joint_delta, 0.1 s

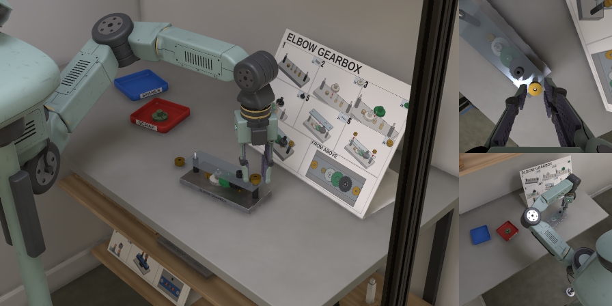R joints -13 110 84 104 70 91 -137, 583 -316 85, 0 0 -100, 70 -71 0, 31. Torso joints 619. Base. Camera -470 -1032 981, 67 50 -55, 59 -81 -2

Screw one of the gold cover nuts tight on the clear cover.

R500509507501494492282500 B500500500
